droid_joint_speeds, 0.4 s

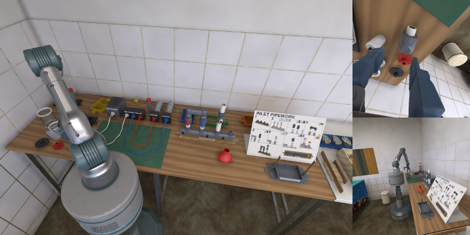R joints -26 38 126 83 18 -135, 427 281 104, 6 37 -93, -99 15 0, 61. Torso joints 314. Base. Camera -513 -248 1031, 72 -15 -68, -20 -98 1

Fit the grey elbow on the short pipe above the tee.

[0.01, 0.19, -0.03, 0.46, 0.00, -0.46, 0.32, 0.000, 0.000, 0.000, 0.000]
